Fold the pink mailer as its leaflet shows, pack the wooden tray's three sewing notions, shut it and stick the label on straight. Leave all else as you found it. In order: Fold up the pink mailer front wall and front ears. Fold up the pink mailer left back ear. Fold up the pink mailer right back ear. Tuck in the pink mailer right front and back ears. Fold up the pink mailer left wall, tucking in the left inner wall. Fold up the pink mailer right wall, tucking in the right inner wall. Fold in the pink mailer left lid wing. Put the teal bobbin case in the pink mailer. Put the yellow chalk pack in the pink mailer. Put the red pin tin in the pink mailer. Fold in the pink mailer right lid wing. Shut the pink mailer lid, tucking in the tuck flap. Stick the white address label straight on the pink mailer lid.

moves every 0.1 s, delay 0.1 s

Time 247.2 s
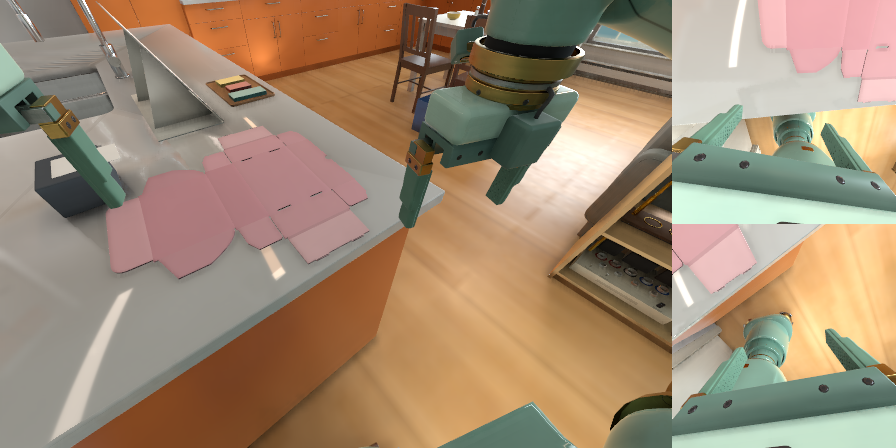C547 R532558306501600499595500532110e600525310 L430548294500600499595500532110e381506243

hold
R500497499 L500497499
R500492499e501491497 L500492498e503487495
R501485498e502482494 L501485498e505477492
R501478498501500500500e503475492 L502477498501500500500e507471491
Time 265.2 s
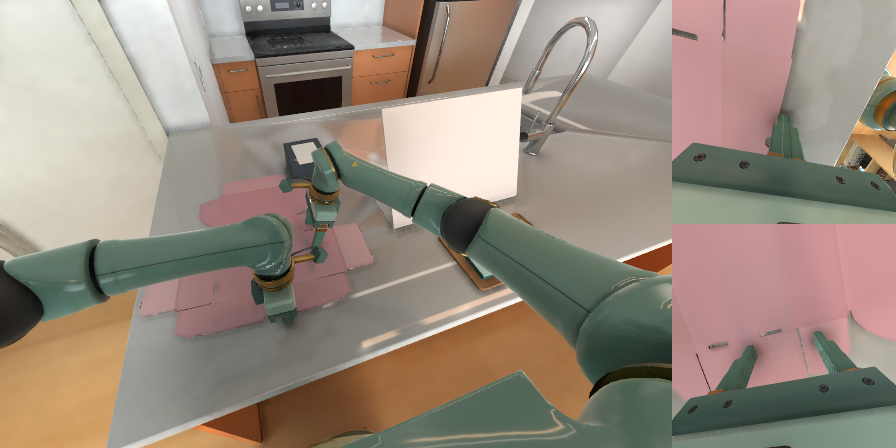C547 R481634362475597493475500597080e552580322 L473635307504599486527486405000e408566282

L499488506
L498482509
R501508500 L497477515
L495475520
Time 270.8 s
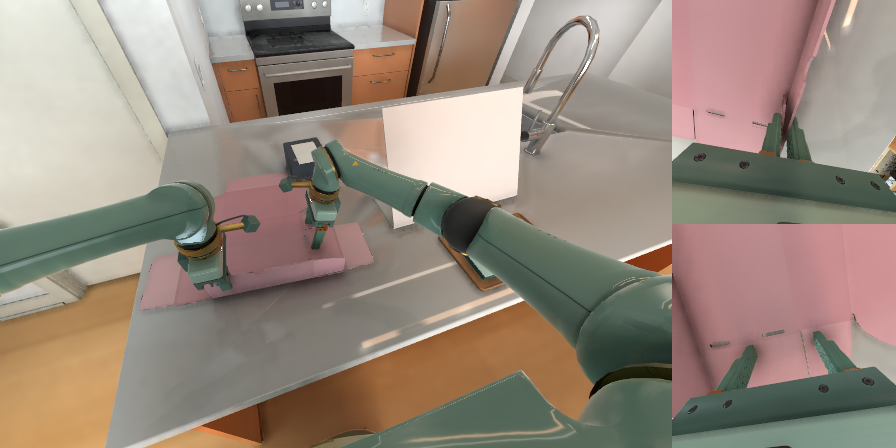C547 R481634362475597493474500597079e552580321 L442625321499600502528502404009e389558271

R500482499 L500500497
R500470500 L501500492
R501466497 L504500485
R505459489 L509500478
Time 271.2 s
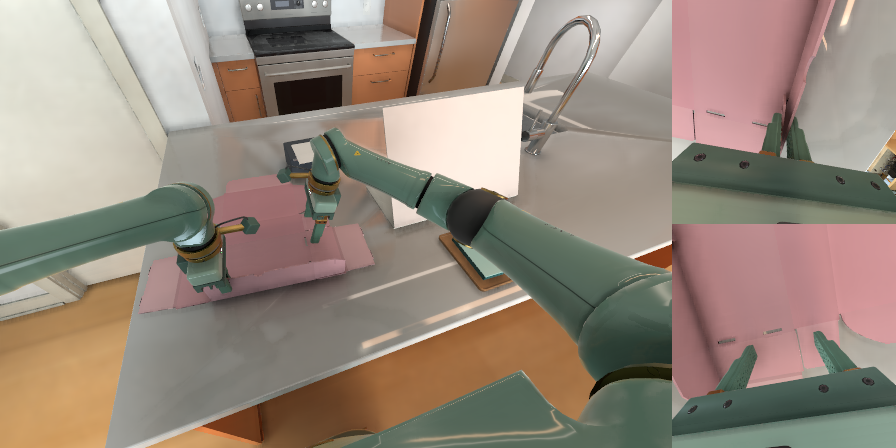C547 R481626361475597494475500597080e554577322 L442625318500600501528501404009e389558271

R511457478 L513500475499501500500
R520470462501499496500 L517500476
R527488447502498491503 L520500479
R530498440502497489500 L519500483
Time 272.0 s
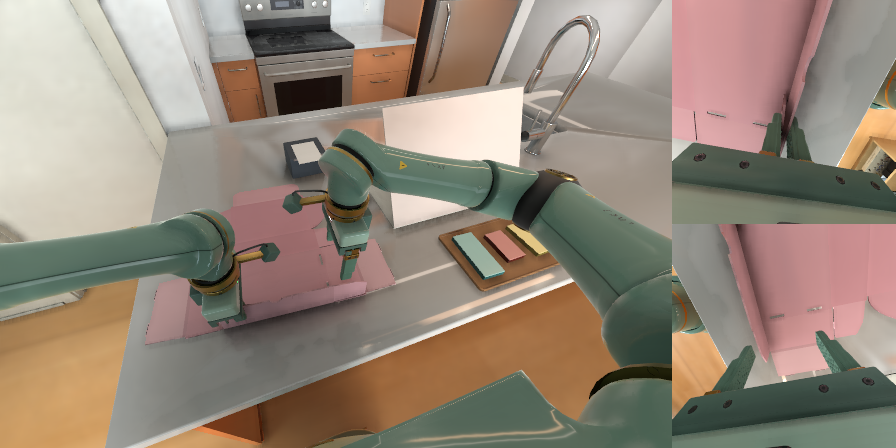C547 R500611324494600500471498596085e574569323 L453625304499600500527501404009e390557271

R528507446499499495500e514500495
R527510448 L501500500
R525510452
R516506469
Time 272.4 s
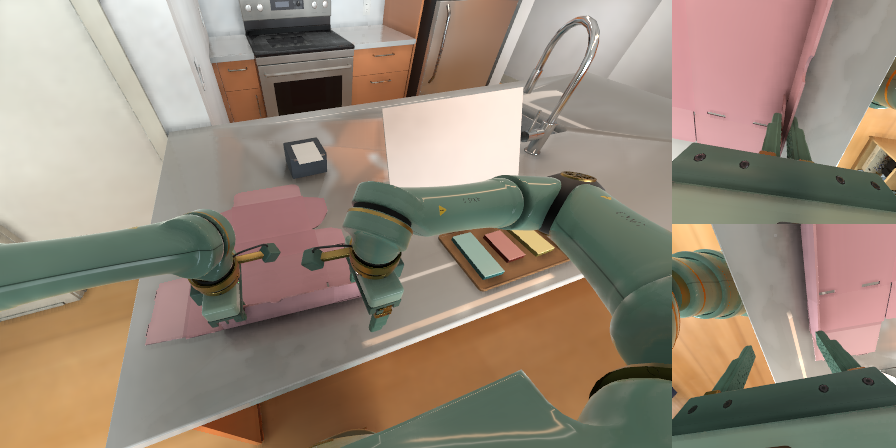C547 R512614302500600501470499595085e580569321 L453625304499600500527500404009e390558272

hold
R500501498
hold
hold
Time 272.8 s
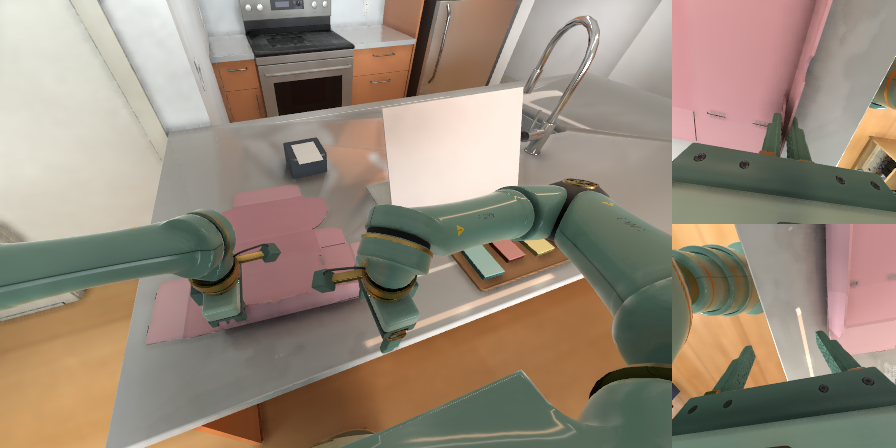C547 R514615297500600500470500595085e583571320 L453625304499600500527500404009e390558272

hold
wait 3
R500517499
R499531500
R498527511
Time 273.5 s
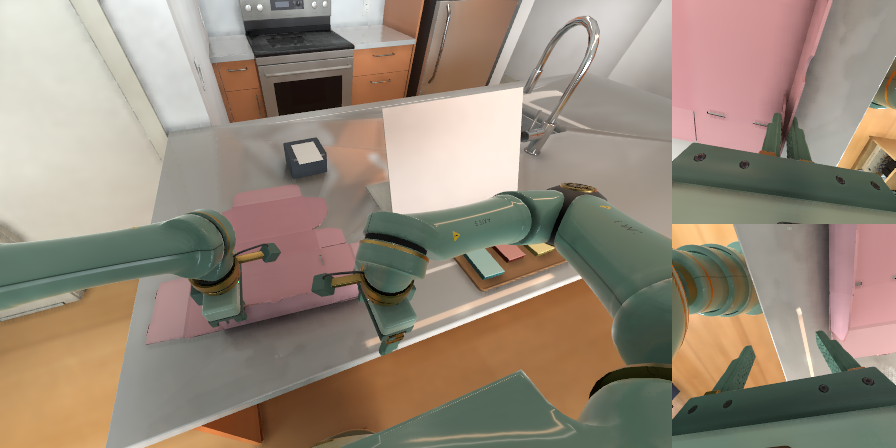C547 R514620297500600500470500595085e583572319 L453625304499600500527500404009e390558272

R495513523
R489505531
R483501532
R475499526
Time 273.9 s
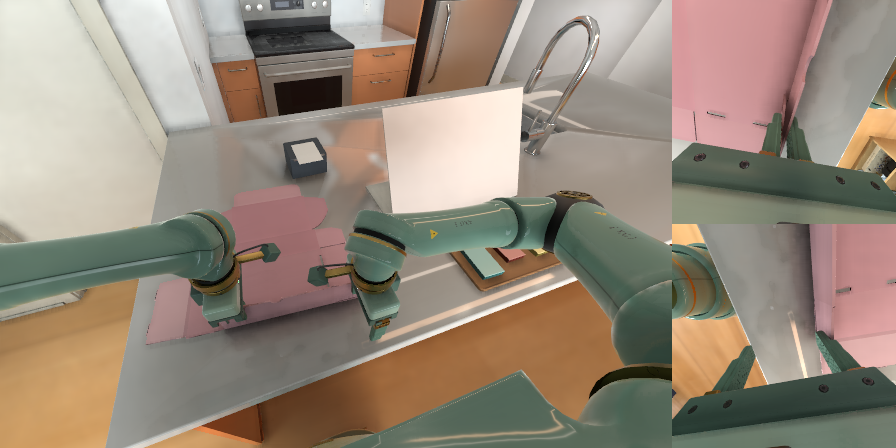C547 R511626307500600499470501595085e583575318 L453625304499600500527500404009e390558272

R467499517e469493513
R463499503e463494513
R464499494501500500460
R468499494
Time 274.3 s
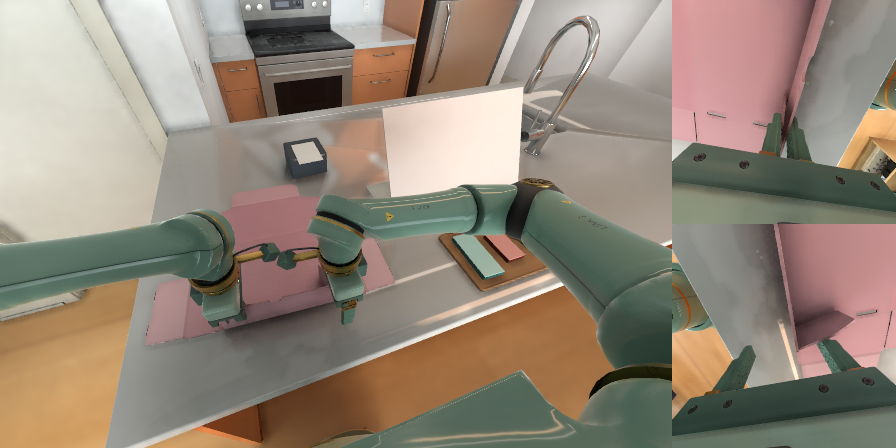C547 R497626312501600499470501595084e571573323 L453625304500600500528500404009e390557271

R474499498501500501460
R484499501500499501476
R493499503
hold
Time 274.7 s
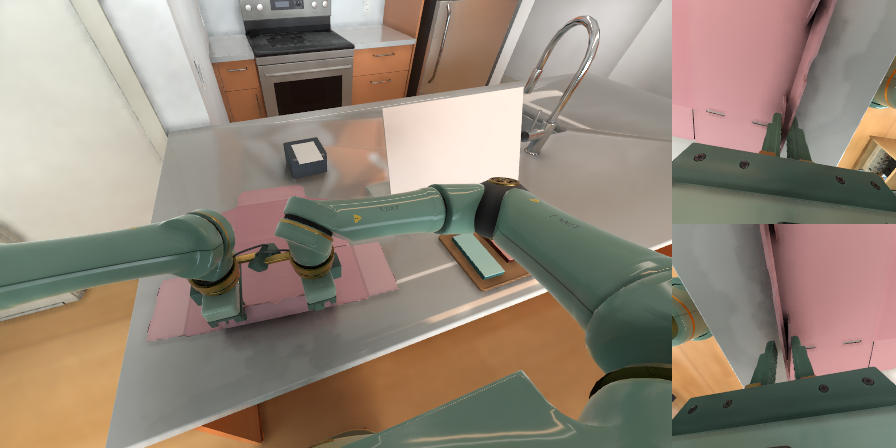C547 R488625311500600500469500595020e560573324 L453625304500600500527500404009e390557271

R500500501
hold
R500500500500500500480
hold
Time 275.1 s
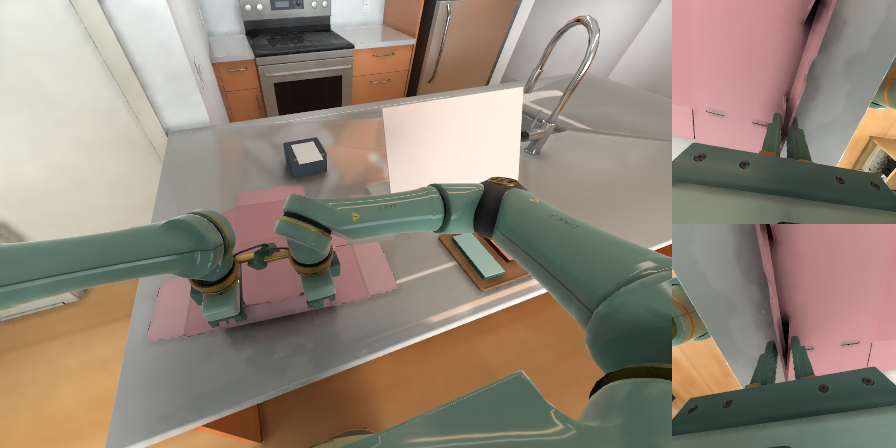C547 R488625312500600500469500595011e559573324 L453625304500600500527500404009e390558272

R500500499500500500500
hold
hold
hold
R499499498500499500530 L500499499500500500531
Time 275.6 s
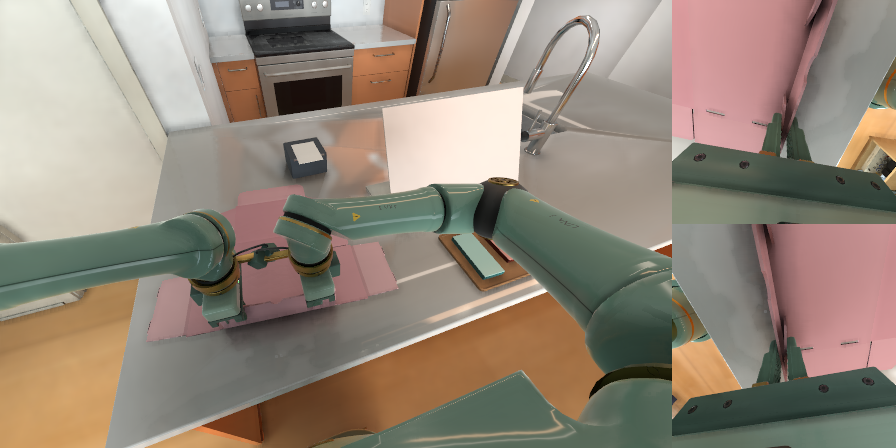C547 R488625312500600500470500596010e559573324 L453625304500600500527500404009e390558272

R498499498500499500540 L500499500500500500540
R497497503500498500540 L499497504500501500540
R498495509500499500540 L498495509500501500540
R498492510500500500540 L498492510500500500540
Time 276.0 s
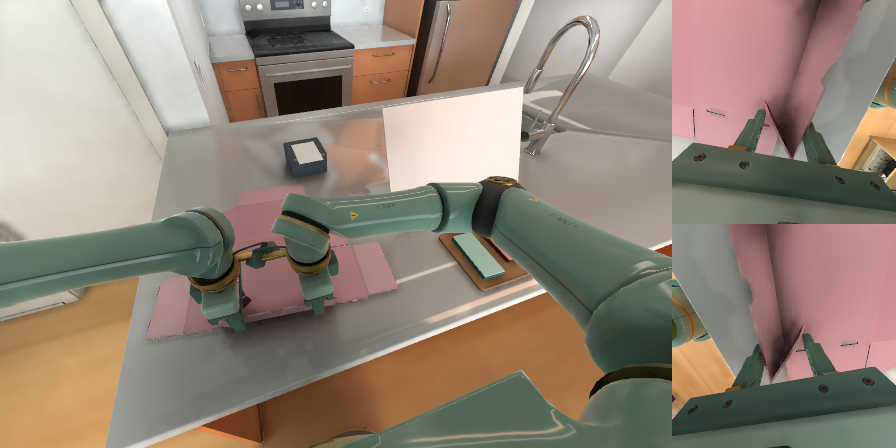C547 R487625313500600500469500595065e559573324 L452624305500600500526500404065e390557272

R498488508500500500519 L497487508500500500518
R497477508500500501500 L491477507
R494470513499502503500 L482469510500500500490
R485478527498505508500 L466476517
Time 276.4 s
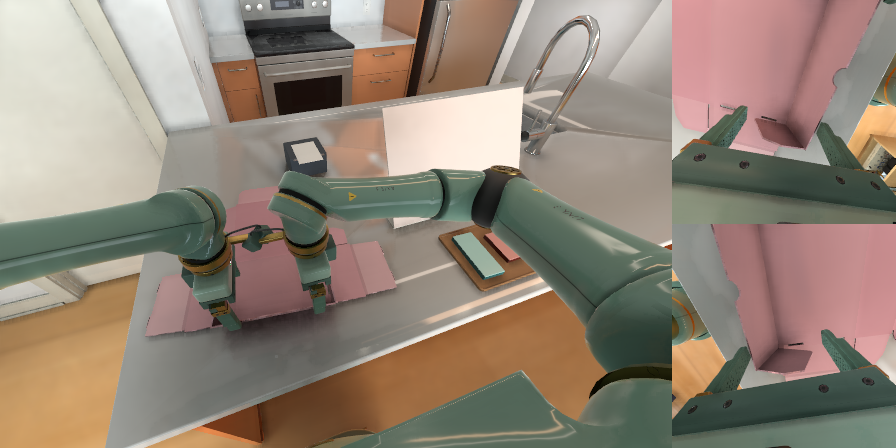C547 R485617317499600500470500595100e558569326 L449617309500600500526500403096e389553272

R478494539497507511496 L453489525500499500460
R477512539497505511500 L449502532500499500460
R480523534498502510495 L451510536500500500460
R482530530499501510500 L454514537500501501460
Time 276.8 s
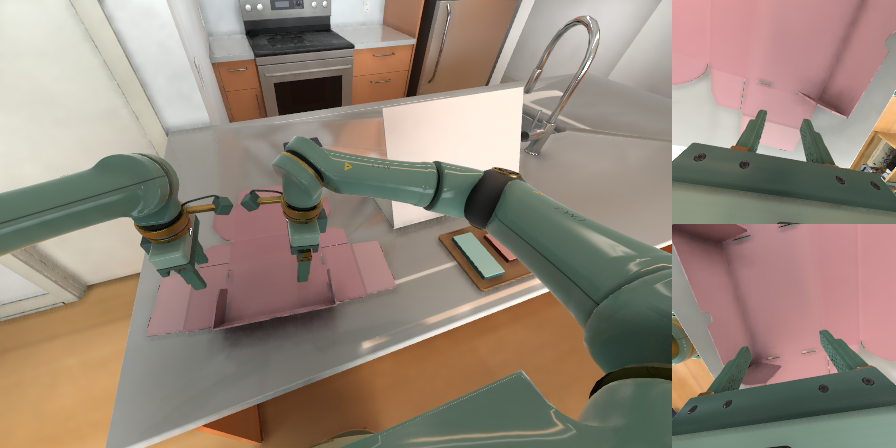C547 R477617332485599496477501597090e557570325 L431614321500600500527500404048e384550267

R484531526499501509500 L458516537500501503460
R489531518499500506500 L466525533498502508500
R494529510 L476531528497504513500
R498522503 L489522516499504511500
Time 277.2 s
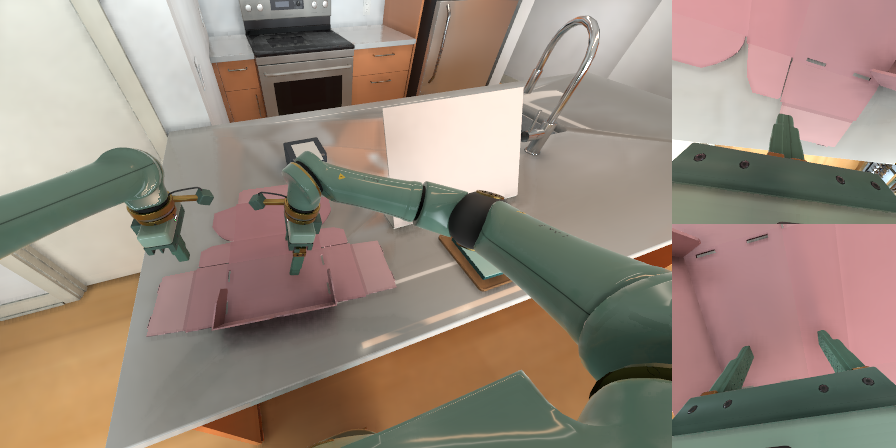C547 R471630341475597493477501597090e554578322 L415623336494600497524499403000e388556270

R500513500 L497508505
R500508499
R500508499
R500509499
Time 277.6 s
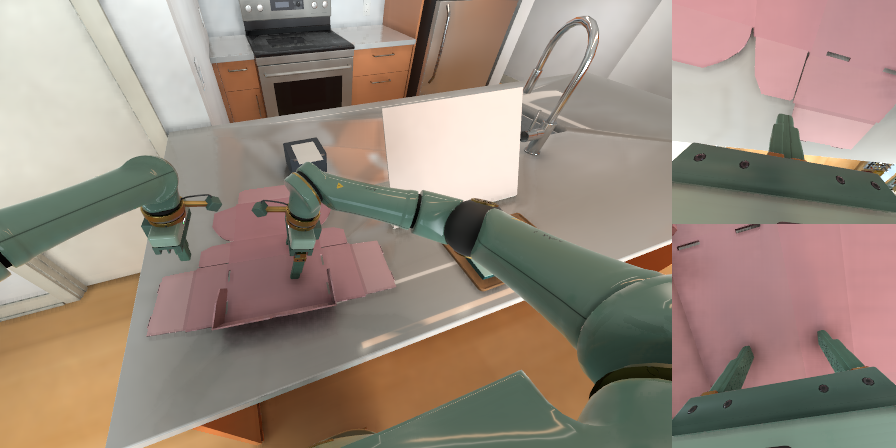C547 R471634342475597494477500597090e553581321 L412626339486599497522500402000e393558275

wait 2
L500500501
hold
L499508505
L498522511500501500500
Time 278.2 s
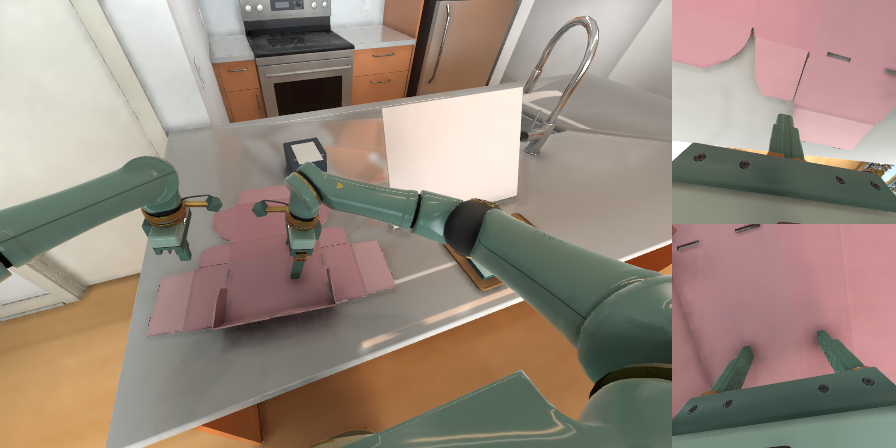C547 R470634342474596494477500597090e553581321 L413626339486599497522500402000e393559275

L499527511
L499521506
L502511503
L508506503500500500500
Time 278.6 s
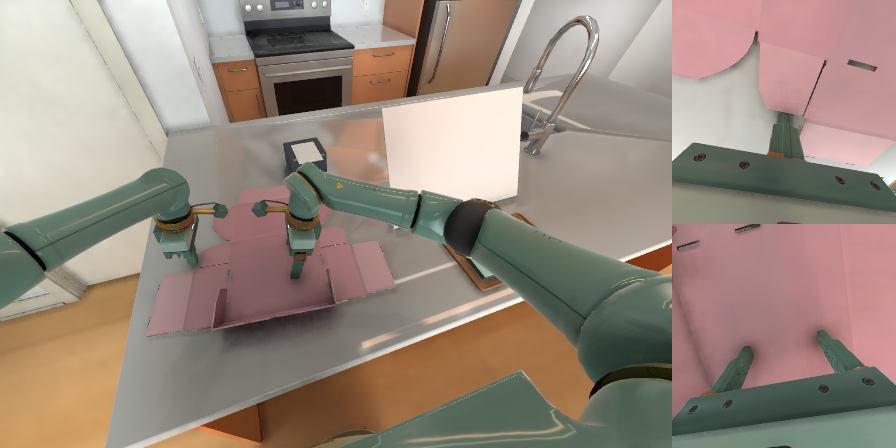C547 R470634342474596494477500597090e553581321 L412635342486599497521500402000e398564277

L510505503
L510504503
L508502502
L506500502
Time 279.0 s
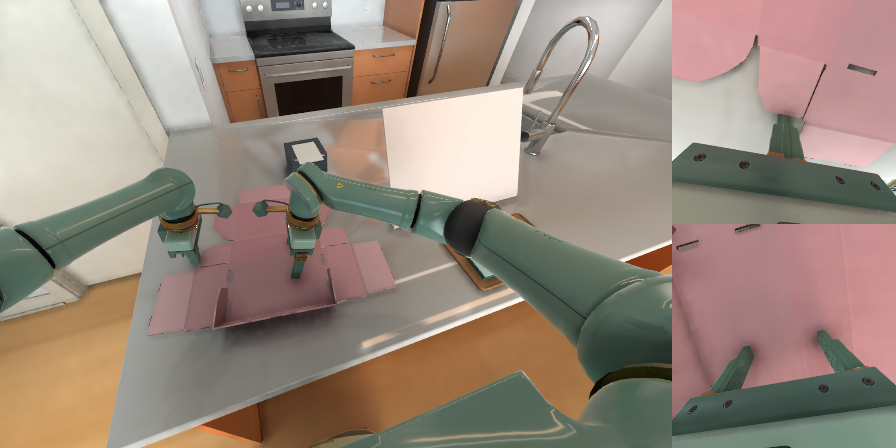C547 R471634343475597494477500597090e553581321 L413635343485599497521500402000e400564278

L506498502
L506496502
L508491502
L510485503
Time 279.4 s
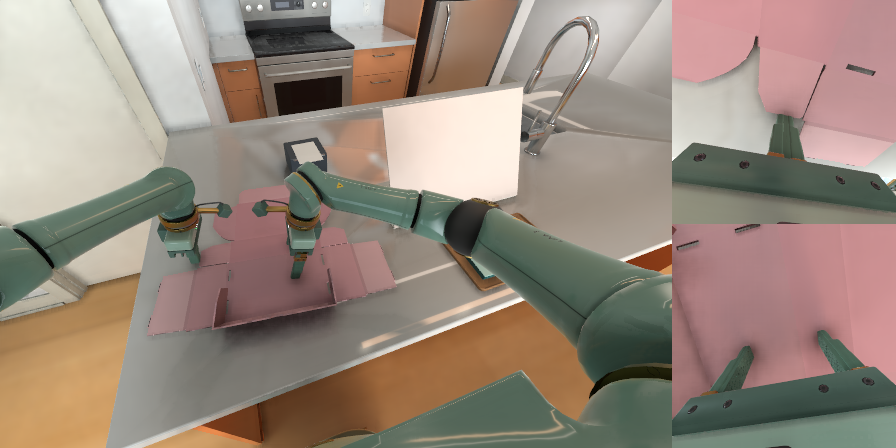C547 R471634342475597494477500597090e553581321 L413634343485599497521500402000e400563278

L515480504
L521476505
L528477506501501496500
L534482507501501495500
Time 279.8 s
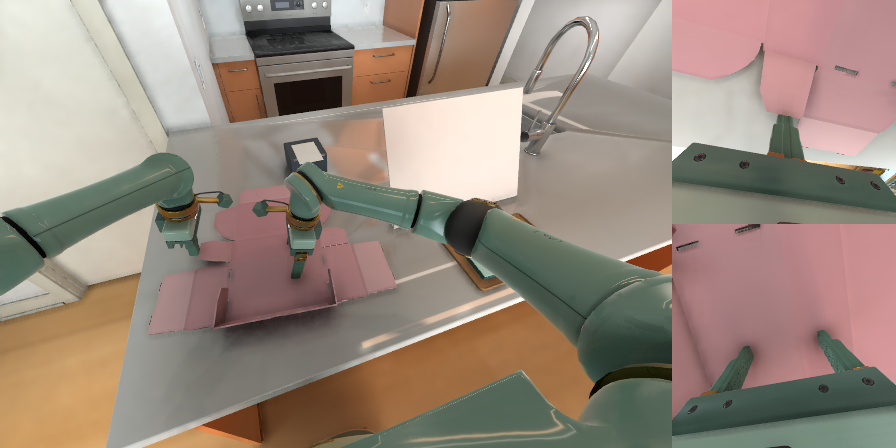C547 R471634343475597494478500597090e553581321 L416626344484599497521500402000e400559279

L537490508501500493500
L535497508501500492500
L533503507502500491500
L531510507502500493500
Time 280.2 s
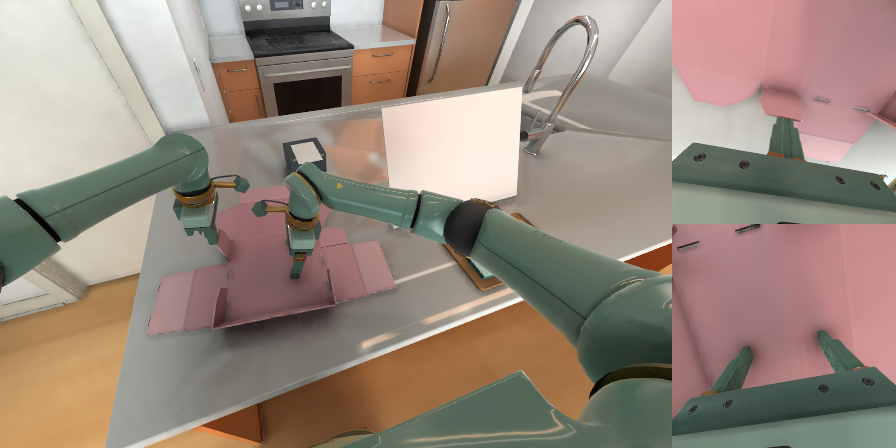C547 R470634342475596494478500597090e552581321 L430620346492600498521500402000e404557282

L527517507501500495500
L522522505
L515522503
L509519502
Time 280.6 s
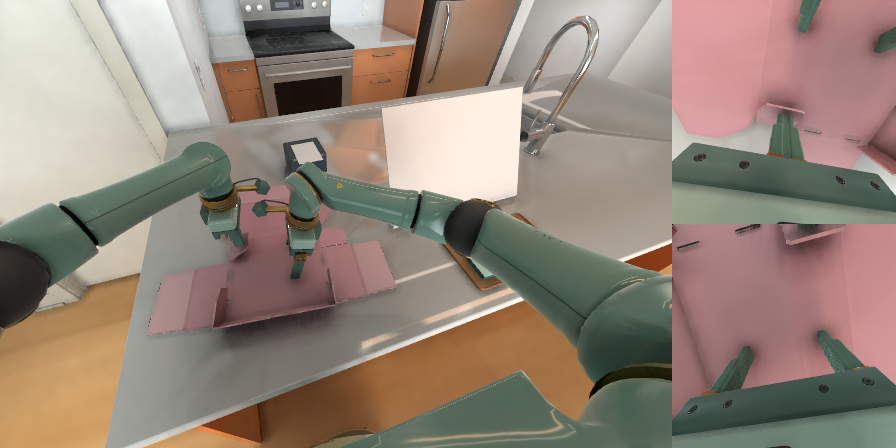C547 R470634342475597494478500597090e553581321 L441627349500600500520500402000e411562284

L504513502
hold
hold
L499501500
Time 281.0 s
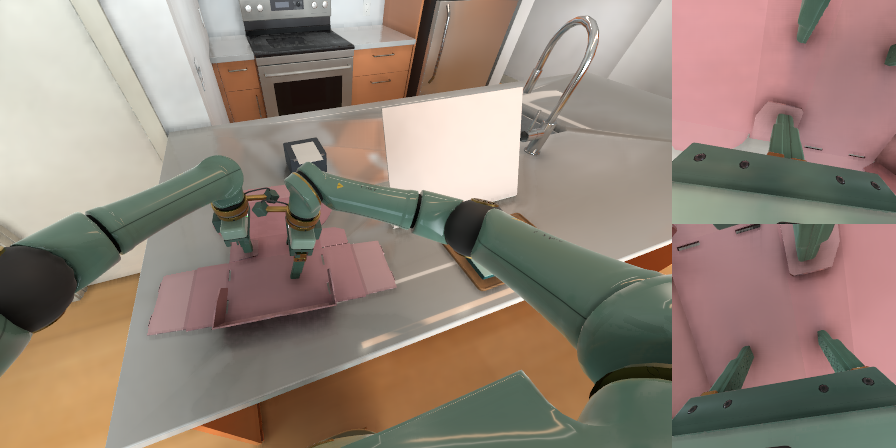C547 R471634342475597494478500597090e553581321 L444632349500600500520500402000e415565285

hold
L503496501
L510488501
R501501500 L515484496501500497526
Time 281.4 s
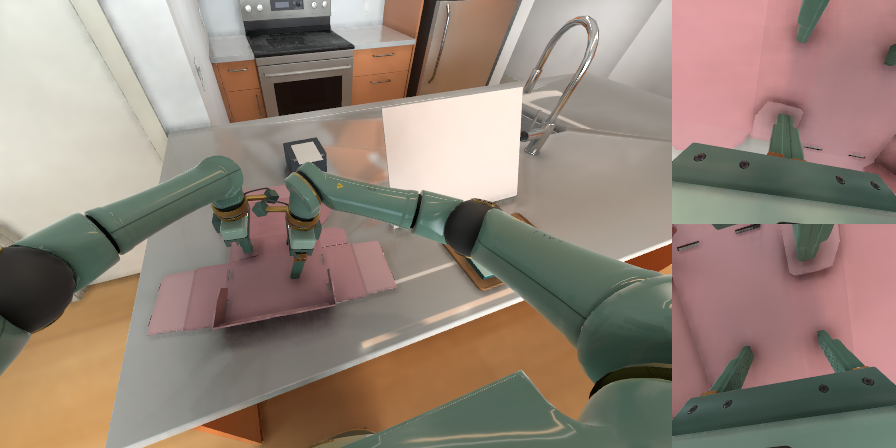C547 R471634342475597494478500597090e553581321 L445632349500600500520500402000e415565285

R503488504 L515486484502500493500e477494492
R515478514501499498460 L512491472502500488540e463499484
R535475526502499493460 L512495462503500486537
R552483533504499487460 L512504458502500488540
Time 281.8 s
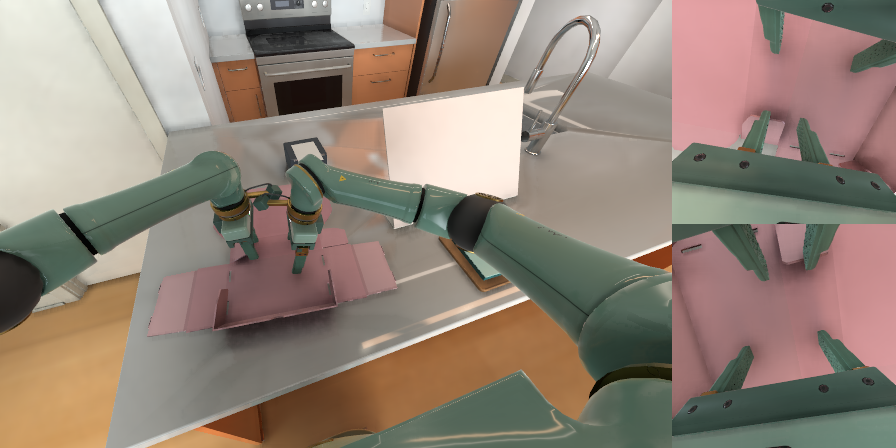C547 R473630345476597494477500597080e555578322 L451626343509600503520501402040e407563281

R558491535505498480460 L512512460501500493500
R558499530505498477460 L509517468
R557503525505499479482 L505516480
R544505516504500486500 L503513491
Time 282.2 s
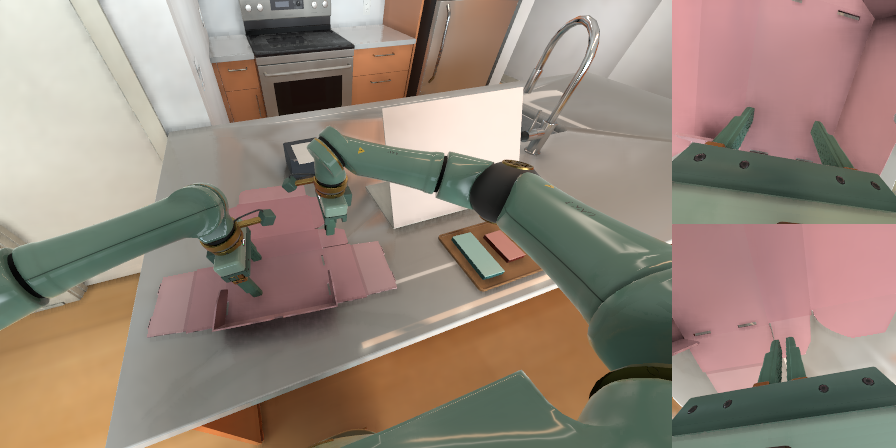C547 R496625358500600500475500597008e561566326 L455630327520598505521501402080e394567272

R523503507502500493500 L501510497499500500500
L500508499
L499508500
R500500500 L499510500
